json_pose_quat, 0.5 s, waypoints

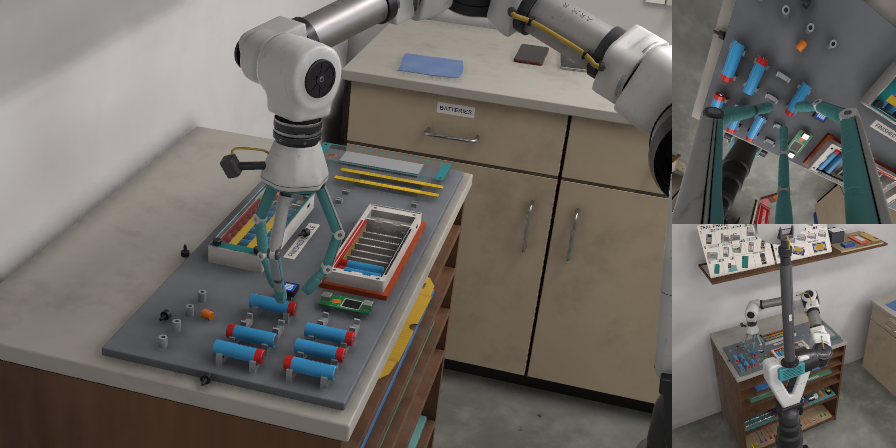R 533 5 70, -1 3 -100, 4 -100 -3, 38, tips 0 -26 199, 22 13 200, -22 12 200. Base. Camera 109 1169 757, 27 -86 -43, -94 -33 7
{"arm": {"position": [0.533, 0.005, 0.070], "rotation": [0.016, -1.000, -0.021, 0.003], "gripper": 0.038, "thumb": [0.000, -0.026, 0.199], "index": [0.022, 0.013, 0.200], "middle": [-0.022, 0.012, 0.200]}, "base": [0.000, 0.000, 0.000]}

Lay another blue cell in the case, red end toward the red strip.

{"arm": {"position": [0.553, 0.068, 0.053], "rotation": [0.000, -1.000, -0.021, -0.001], "gripper": 0.039, "middle": [-0.023, 0.012, 0.200]}}
